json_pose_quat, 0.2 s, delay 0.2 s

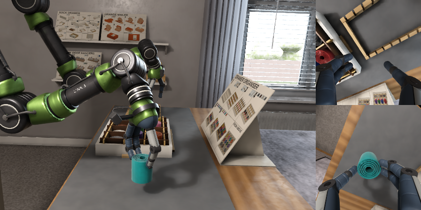R 580 -338 115, 1 0 -100, -59 81 0, 48, tips 0 -32 145, 12 32 146, -12 33 147. L 607 305 137, 0 0 -100, 58 82 0, 72, tips 0 45 145, 12 -44 147, -12 -44 147. Base. Camera 607 -985 415, 1 97 -24, 100 0 4
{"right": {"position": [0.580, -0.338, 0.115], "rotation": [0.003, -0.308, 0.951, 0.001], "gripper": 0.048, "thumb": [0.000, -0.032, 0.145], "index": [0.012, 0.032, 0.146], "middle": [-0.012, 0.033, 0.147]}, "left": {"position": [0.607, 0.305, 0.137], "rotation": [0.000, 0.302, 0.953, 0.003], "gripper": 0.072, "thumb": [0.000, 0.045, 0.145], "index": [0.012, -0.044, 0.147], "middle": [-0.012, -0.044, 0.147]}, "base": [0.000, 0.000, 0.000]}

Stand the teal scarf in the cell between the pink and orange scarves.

{"right": {"position": [0.588, -0.245, 0.154], "rotation": [0.001, -0.321, 0.947, 0.000], "gripper": 0.033, "thumb": [0.000, -0.018, 0.141], "index": [0.012, 0.019, 0.143], "middle": [-0.012, 0.019, 0.144]}}
